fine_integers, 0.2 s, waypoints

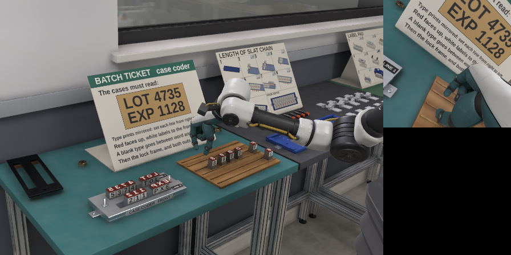R 482 -530 87, 0 0 -100, 73 -68 0, 14, tips 15 27 124, 15 67 125, 7 43 74, -10 40 66, -21 39 59. Base. Camera 427 636 637, 7 -92 -38, -99 -9 5
48216,-53045,8741,28792,12497,-12,1362,1534,2657,12424,1508,6704,12540,660,4332,7389,-1003,4032,6588,-2143,3916,5934,0,0,0

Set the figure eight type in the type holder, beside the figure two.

44512,-56151,6809,28748,12627,-3,1284,1547,2649,12426,1463,6585,12529,674,4250,7319,-1010,4034,6508,-2081,3888,5945,-10,13,2
